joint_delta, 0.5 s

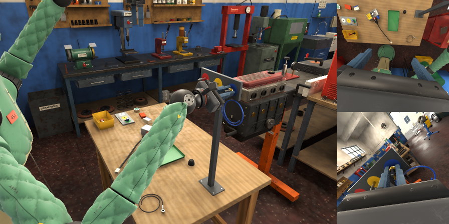R joints 56 52 -32 101 33 -39 -117, 974 -416 569, 99 17 0, 15 -85 -50, 16. L joints 143 15 -113 76 -40 98 -126, 729 -41 788, 0 0 -100, 0 -100 0, 110. Torso joints 721. Camera 489 -1062 865, 32 84 -44, 94 -35 0

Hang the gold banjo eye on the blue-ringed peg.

R501499499498500501500517
